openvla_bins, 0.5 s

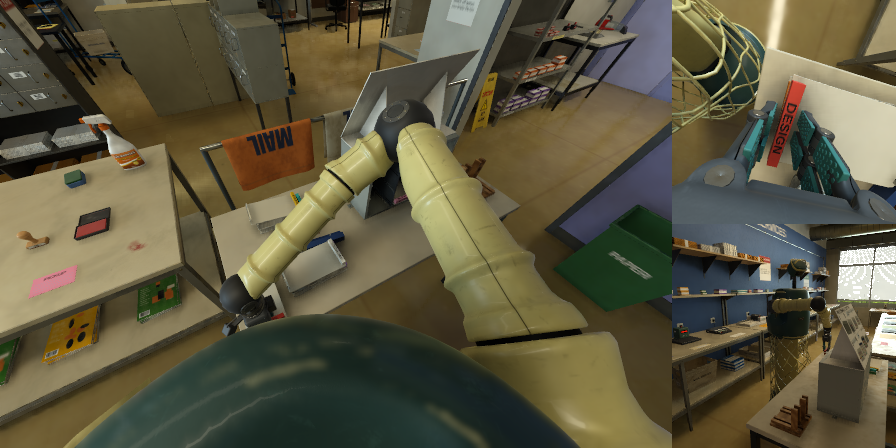R -209 295 687, 0 62 78, -46 -70 55, 30. Base. Head 8 51. Camera 766, 0 -62 -78

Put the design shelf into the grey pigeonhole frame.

128 128 128 128 128 128 0 128 128 128 128 128
